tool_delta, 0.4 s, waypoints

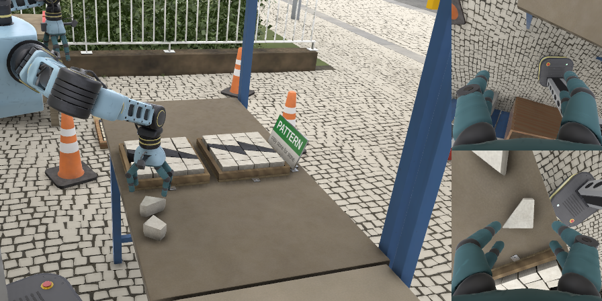R -167 736 1251, 0 100 1, -99 0 15, 78, tips 19 -47 131, 19 47 131, -19 48 131, -19 -48 131. L -620 556 1916, 0 100 0, 62 0 -79, 112, tips 19 66 131, 19 -66 131, -19 -66 131, -19 66 131. Base. Camera 1646, 3 44 90, 100 -7 0

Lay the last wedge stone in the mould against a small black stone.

R530497510499501532501t500500500i500500500m500500500r500500500 L500500500
